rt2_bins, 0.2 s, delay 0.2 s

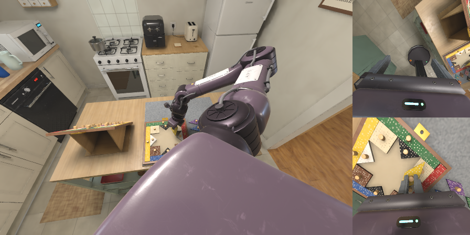R 329 -406 83, 17 -1 -99, -9 -100 0, 13. L 510 222 452, 0 0 -100, 0 -100 0, 110. Base. Head -57 52. Camera 96 -65 718, 33 -51 -79, -84 -54 0

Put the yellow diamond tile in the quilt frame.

0 144 141 121 127 128 156 237 128 128 128 128 128 128 0 128 128 128 128 128
